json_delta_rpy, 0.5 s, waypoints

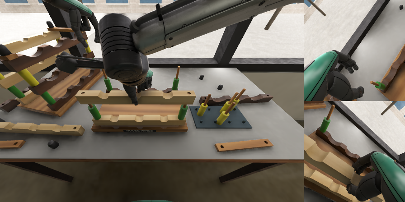R 463 51 937, 2 -2 -100, 100 -1 3, 22, tips 15 28 124, 24 65 125, 6 65 125, -10 43 56, -22 42 51. L 640 222 1057, 0 0 -100, -90 44 0, 40, tips 15 -19 124, 23 -74 125, 6 -75 126, -10 -41 66, -22 -39 59. Base. Head 0 30. Camera 202 0 1185, 70 0 -71, 0 -100 0

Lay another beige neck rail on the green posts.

{"right": {"position": {"x": -0.3, "y": 0.1, "z": -5.1}, "rotation": {"roll": 0.1, "pitch": -0.1, "yaw": 0.0}, "grip": 0.08, "thumb": {"thumb_x": 0.6, "thumb_y": 4.0, "thumb_z": -1.0}, "index": {"index_x": -0.5, "index_y": -1.4, "index_z": -0.5}, "middle": {"middle_x": 0.2, "middle_y": -1.9, "middle_z": -0.5}, "ring": {"ring_x": 0.3, "ring_y": -0.6, "ring_z": 0.0}, "little": {"little_x": 0.7, "little_y": -0.9, "little_z": -0.3}}, "left": {"position": {"x": -0.2, "y": 0.3, "z": 0.6}, "thumb": {"thumb_x": -0.1, "thumb_y": 0.0, "thumb_z": 0.0}, "index": {"index_x": -0.1, "index_y": 0.2, "index_z": 0.0}, "ring": {"ring_x": 0.0, "ring_y": -0.2, "ring_z": 0.2}, "little": {"little_x": 0.3, "little_y": -0.4, "little_z": -0.4}}, "base": {"forward": -0.1, "left": 0.3, "turn_left": 0.0}, "head": {"pan": -0.7, "tilt": -0.2}}
